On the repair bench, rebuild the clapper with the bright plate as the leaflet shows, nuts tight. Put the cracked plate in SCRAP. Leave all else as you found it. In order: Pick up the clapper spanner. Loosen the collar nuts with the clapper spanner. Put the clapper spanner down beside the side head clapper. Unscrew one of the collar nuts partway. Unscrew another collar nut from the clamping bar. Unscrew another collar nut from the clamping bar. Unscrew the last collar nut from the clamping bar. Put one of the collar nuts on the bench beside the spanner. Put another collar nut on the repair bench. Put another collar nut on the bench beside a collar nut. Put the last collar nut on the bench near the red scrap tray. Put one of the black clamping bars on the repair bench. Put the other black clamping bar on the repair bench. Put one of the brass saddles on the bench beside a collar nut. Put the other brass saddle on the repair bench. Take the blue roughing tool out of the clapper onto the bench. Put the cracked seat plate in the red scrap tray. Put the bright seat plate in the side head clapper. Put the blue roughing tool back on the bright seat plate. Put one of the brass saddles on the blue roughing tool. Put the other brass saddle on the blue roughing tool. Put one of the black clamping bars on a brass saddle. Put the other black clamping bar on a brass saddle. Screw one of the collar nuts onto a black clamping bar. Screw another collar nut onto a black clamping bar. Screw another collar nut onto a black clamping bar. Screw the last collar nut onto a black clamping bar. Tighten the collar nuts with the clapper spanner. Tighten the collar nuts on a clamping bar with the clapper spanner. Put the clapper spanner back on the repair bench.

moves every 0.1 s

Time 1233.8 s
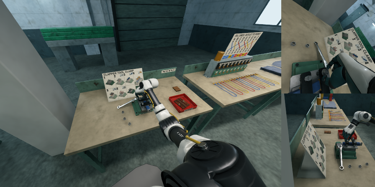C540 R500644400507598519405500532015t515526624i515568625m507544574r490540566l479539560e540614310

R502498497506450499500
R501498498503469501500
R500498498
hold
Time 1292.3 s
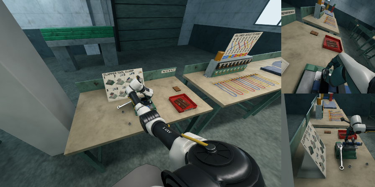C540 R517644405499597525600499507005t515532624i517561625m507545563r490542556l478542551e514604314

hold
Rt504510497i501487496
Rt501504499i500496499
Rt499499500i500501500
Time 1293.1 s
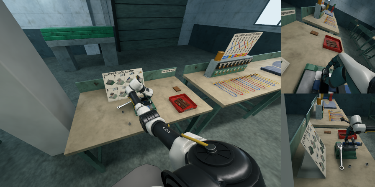C540 R517644405499597525600500507013t515527624i516567626m507544564r490542557l478541551e514604314

Ri499503500m500500506r500499504l501498506
R500497498i499500500m500500506l501500503
R500493499r500500502l500500503
R499487498m500499503l500500502
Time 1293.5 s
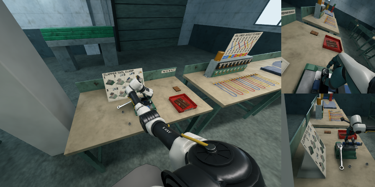C540 R517644405499597524600500507017t515524624i515570625m507544572r490541561l478540556e514604314

R497482497498496501500r500500502
R493481494495490502500m500500501r500500502
R488485491491483502500r500500502l501500501
R484491487489477503500r500500502
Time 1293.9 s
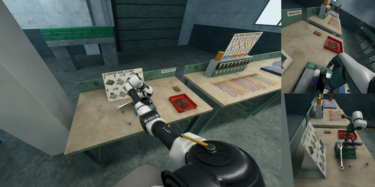C540 R515638403494598518598502519017t515524624i515569625m507543574r490541564l478540558e514605313

R481492485488474503500
R481490485489472503500r500499501l500499501
R481488484489472502500r500499501
R482487483490472502500
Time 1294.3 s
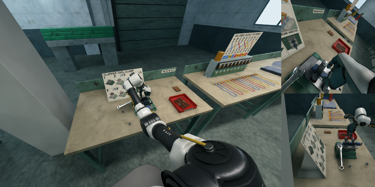C540 R507635397488599499585511552017t515524624i515569625m507543574r490540566l479539560e515608311

R482483482491471502500
R482482482492471502500
R483481481493471502500
R484481481494471502500
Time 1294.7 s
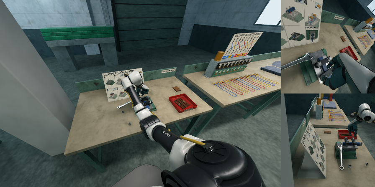C540 R500629390489598483558520579017t515524624i515569625m507543574r490540566l478539560e514610309

R485482481495470501500
R486486480495470501500
R486492480497471501500
R487496480498472502500
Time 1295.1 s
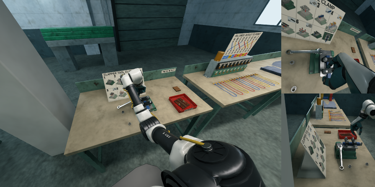C540 R495624382497597474522526594017t515524624i515569625m507543574r490540566l478539560e514612307

R487498481499472502500
R487498481500471501500
R487502480501470501500
R488507479502470501500
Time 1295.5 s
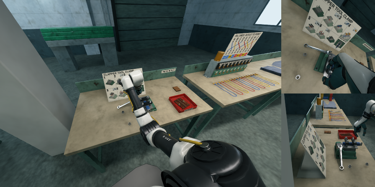C540 R490624375506597475484526595017t515524624i515569625m507543574r490540566l478539560e515616303

R488515479503470501500
R488521480504470502500
R488526480505470502500
R489528480506471502500
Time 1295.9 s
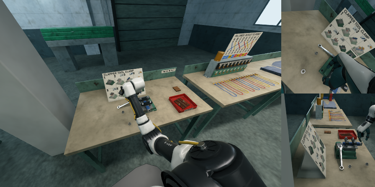C540 R486632368513598484447520582017t515524624i515569625m507543574r490540566l478539560e518622296

R489531480508471502500
R490532480509472502500
R489534480510472502500
R489535481511472502500
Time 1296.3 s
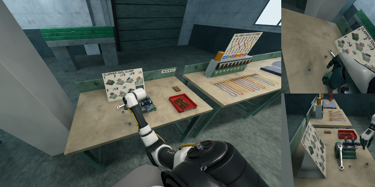C540 R482645362514599501418511557017t515524624i515569625m507543574r490540566l478539560e523630284

R489537482512473502500
R490539482512475503500
R492532485510480502500
R495522490508486502500
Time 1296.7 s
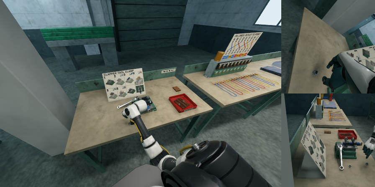C540 R478660356507598520404502528017t515524624i515569625m507543574r490540566l478539560e528634273

R497511494504492501500
R498504497
hold
R499499499500500500500
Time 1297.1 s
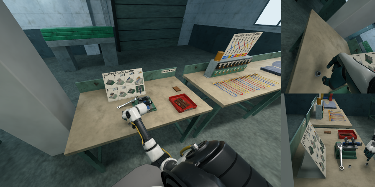C540 R477663355505597523402500521017t515524624i515569625m507543574r490540566l478539560e529635271

hold
hold
R500502500
R501508500
R501516500
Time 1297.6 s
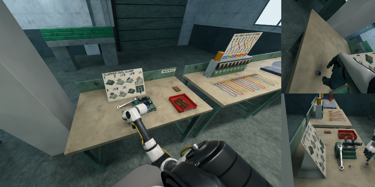C540 R478665355505597524402500521017t515524624i515569625m507543574r490540566l478539560e529635271

R501521500501500500500
R500521500
R500518500
R499511500
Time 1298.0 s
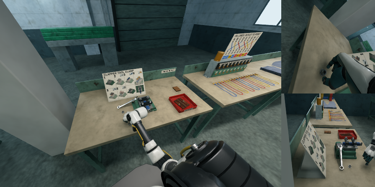C540 R478673356505597524402500521017t515524624i515569625m507543574r490540566l478539560e530635270

R500506499
hold
hold
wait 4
R499498500
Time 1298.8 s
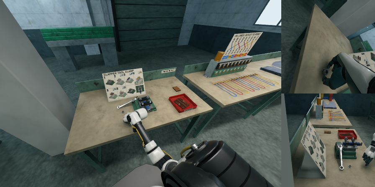C540 R478675356505597524402500521017t515524624i515569625m507543574r490540566l478539560e531635270

hold
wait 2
Rt500504500i500496500
hold
Ri500496500
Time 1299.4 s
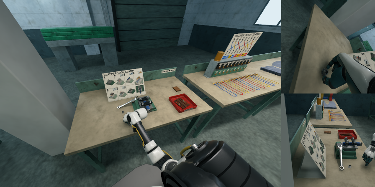C540 R478675356505597524402500521013t515527624i515567625m507543574r490540566l478539560e530635270

R500499499t500503500i500495500
hold
Rt500503500i500495500
Rt500503500i501495500
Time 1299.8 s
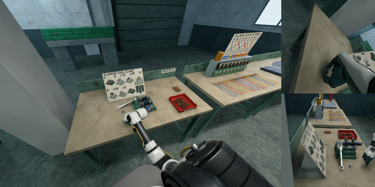C540 R478675356505597524402500521008t515529624i515563626m507543574r490540566l478539560e531635270

Rt500501500i500497499
Rt500506498i501492497m500500499r500500499l501501499
Rt501513496i502487495m500500497r500500497l501500497
R499497500t501515495i502486495l501500497
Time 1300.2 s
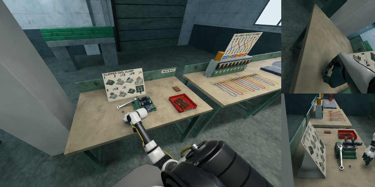C540 R478675356505597524402500521007t515530624i516560625m507544573r490540565l479539559e531635270

R499494500t501515496m500500497r500500497l501500497
R500486500m500500497r500500497l501500497
R501476500500499500500m500500497
R504463503500497500500m500500497r500500497l500500498
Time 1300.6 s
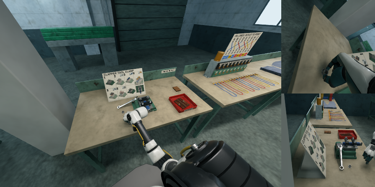C540 R478670356505597524402500520006t515531624i516560625m507544569r490540561l479539555e531635271

R509453507500495500500
R514446511500493500500m500500497r500501497l500501498
R518445513500492500500
R521446516500490500500m500500497l500501498
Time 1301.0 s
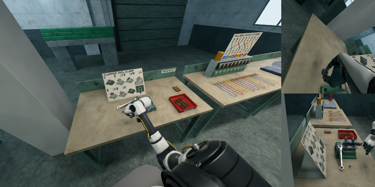C540 R482654359503597525401500513006t515531624i516560625m507544566r490540558l479540553e538632281

R525448518499489500500
R529452521499486500500m500501498r500501499l500501499
R533459524499485500500
R537473528500482500500
